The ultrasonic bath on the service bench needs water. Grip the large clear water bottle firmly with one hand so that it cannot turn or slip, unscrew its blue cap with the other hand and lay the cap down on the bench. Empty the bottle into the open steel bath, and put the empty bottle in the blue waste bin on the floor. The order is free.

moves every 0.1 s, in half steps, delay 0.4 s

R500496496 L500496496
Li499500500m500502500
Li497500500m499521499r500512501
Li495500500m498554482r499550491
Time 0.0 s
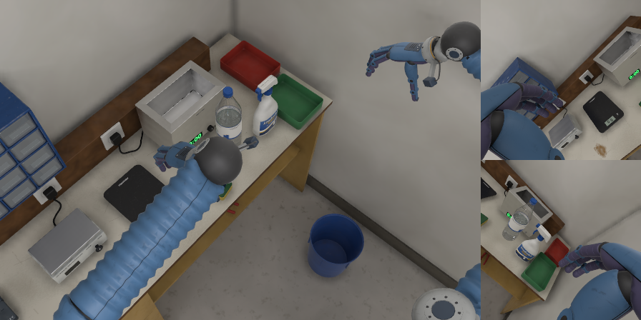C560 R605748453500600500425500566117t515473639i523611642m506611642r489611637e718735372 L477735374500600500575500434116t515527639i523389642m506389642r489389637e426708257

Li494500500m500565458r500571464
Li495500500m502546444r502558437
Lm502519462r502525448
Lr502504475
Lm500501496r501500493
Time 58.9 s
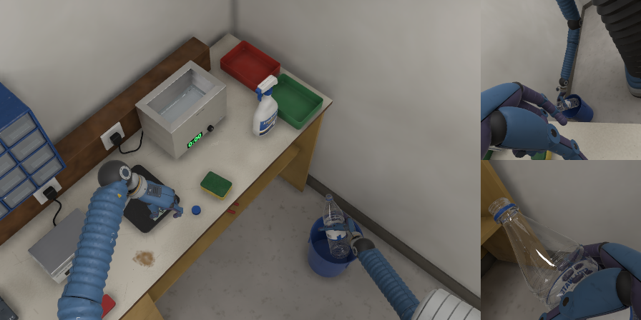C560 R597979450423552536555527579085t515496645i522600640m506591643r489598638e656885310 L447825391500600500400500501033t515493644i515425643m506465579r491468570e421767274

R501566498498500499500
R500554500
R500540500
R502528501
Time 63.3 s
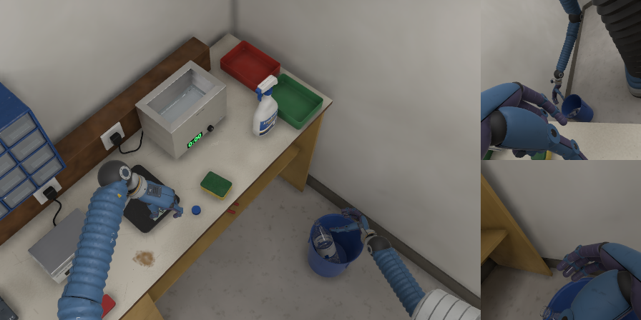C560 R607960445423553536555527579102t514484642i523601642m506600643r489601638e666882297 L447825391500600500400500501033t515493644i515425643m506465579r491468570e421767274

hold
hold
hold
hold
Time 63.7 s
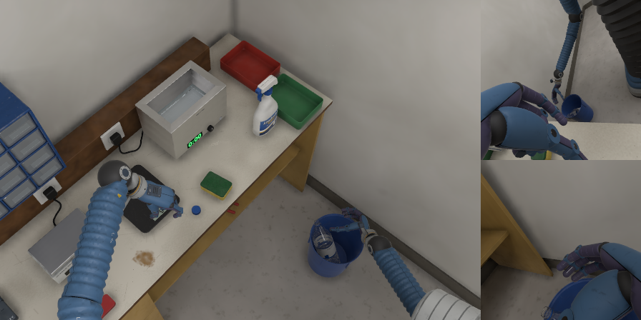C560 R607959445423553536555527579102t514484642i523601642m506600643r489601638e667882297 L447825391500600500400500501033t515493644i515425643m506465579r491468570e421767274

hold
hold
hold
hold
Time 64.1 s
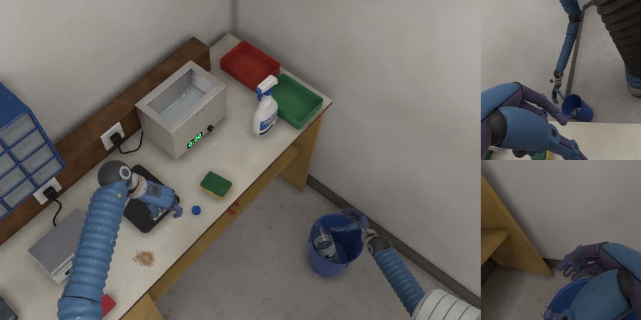C560 R607959445423552536555527579102t514484642i523601642m506600643r489601638e667882297 L447825391500600500400500501033t515493644i515425643m506465579r491468570e421767274

hold
hold
hold
hold
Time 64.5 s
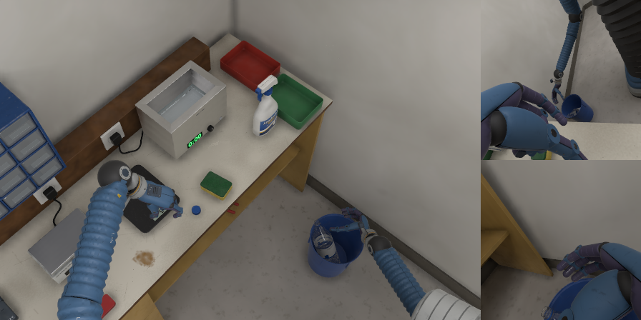C560 R607959445423552536555527579102t514484642i523601642m506600643r489601638e667882297 L447825391500600500400500501033t515493644i515425643m506465579r491468570e421767274

hold
hold
hold
hold
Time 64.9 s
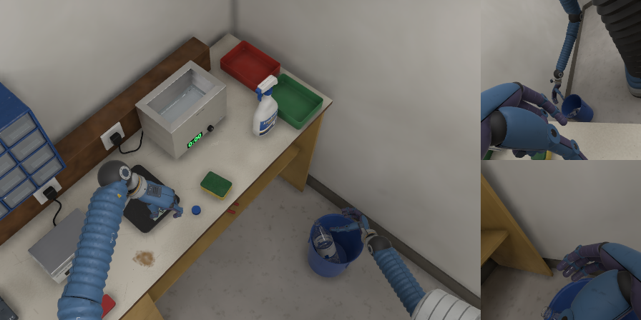C560 R607959445423552536555527579102t514484642i523601642m506600643r489601638e667882297 L447825391500600500400500501033t515493644i515425643m506465579r491468570e421767274

hold
hold
hold
hold
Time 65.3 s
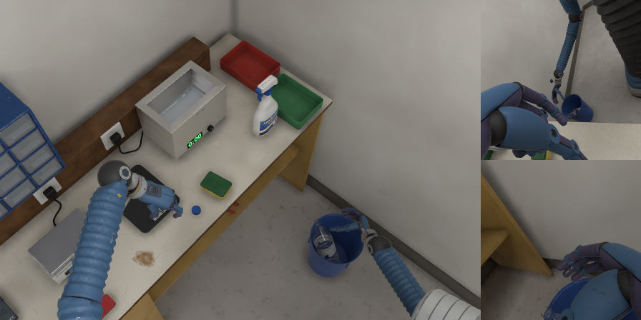C560 R607959445423552536555527579102t514484642i523601642m506600643r489601638e667882297 L447825391500600500400500501033t515493644i515425643m506465579r491468570e421767274

done
